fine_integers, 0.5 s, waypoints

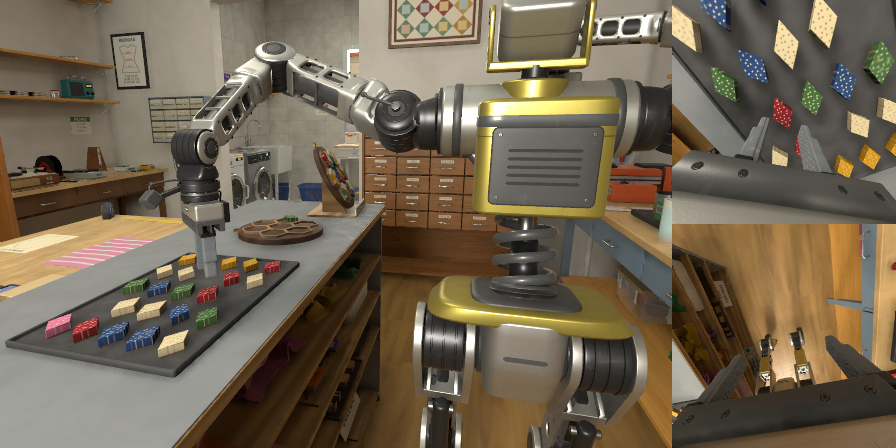R 394 -89 295, 0 0 -100, 0 -100 0, 110. L -140 533 66, 0 0 -100, 67 74 0, 41. Base. Camera -755 106 313, 93 28 -24, 29 -96 -1
39350,-8940,29539,-31403,26,-7,11000,-14027,53334,6599,11245,29285,-39,4099,0,0,0

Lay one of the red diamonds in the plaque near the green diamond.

39370,-8944,29533,-31406,33,-19,11000,-14484,53217,5382,9787,29804,-41,4099,-7,-2,1
